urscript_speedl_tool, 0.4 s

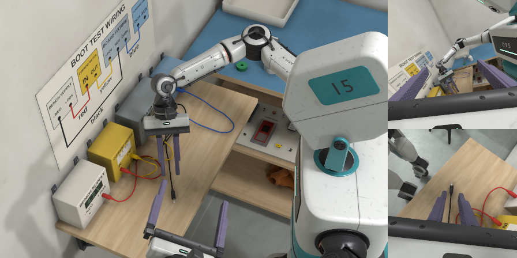R -89 1354 1016, 5 84 -54, -100 0 -9, 30. L -16 1025 697, 17 7 98, 93 32 -19, 128. Camera 1427, -1 75 66, 100 1 0

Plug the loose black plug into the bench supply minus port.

speedl(in_tool([0.009, -0.002, 0.006, 0.05, 0.01, -0.07]), a=5) # right
rq_move(195) # right
speedl(in_tool([0.000, 0.000, 0.000, 0.00, 0.00, 0.00]), a=5) # left
rq_move(0) # left
